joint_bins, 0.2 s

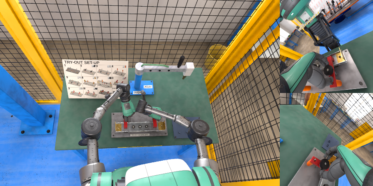R joints 72 15 -90 78 56 -115 152, 470 -93 111, 0 -1 -100, 0 -100 1, 43, tips 15 17 124, 24 76 125, 6 76 126, -10 40 66, -21 39 59. L joints 81 15 -100 49 119 -98 -132, 472 97 113, 0 -1 -100, 96 27 0, 43, tips 16 -18 124, 24 -76 126, 6 -77 125, -10 -40 62, -21 -39 57. Torso joints 381. Base. Camera 35 126 1336, 44 -10 -89, -5 -100 8

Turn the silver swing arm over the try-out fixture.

128 128 128 128 128 128 128 114 128 128 128 128 128 128 128 128 128 128 128 128 128 128 128 128 128 128 128 128 128 128 114 128 128 128 128 128 128 128 128 128 128 129 128 128 128 129 128 128 128 128
